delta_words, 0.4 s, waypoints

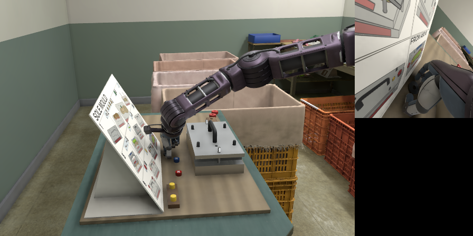R -44 474 967, 1 100 0, -17 0 99, 21, tips 14 16 91, 14 63 91, 5 36 62, -8 34 55, -18 33 50. Base. Camera 483, -1 34 94, 100 2 0

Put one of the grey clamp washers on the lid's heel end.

R down 1 tipaway 0 close 7t500505500i500494500m500500500r500500500l500500500 B500500500
